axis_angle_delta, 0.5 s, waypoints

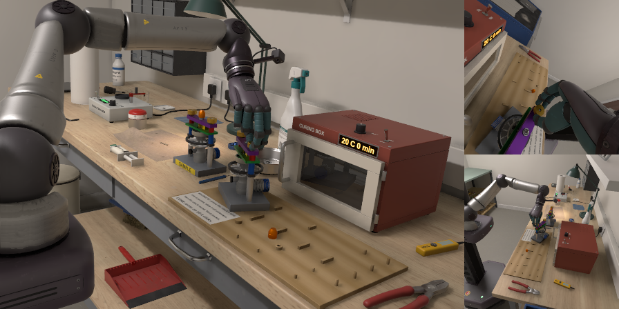R 549 60 164, 0 -1 -100, -25 -97 1, 18, tips 15 29 124, 24 63 125, 6 62 126, -10 43 56, -22 42 51. Base. Camera -97 -702 456, 58 75 -31, 80 -59 7

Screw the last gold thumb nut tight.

position: 0.0 0.0 -0.1; rotation: 0.64 0.39 -0.66 0.6; gripper: 2.8; thumb: 0.0 -0.4 0.0; index: 0.0 0.6 0.0; middle: 0.0 0.7 0.0; ring: 0.0 -0.1 0.2; little: 0.0 -0.1 0.1
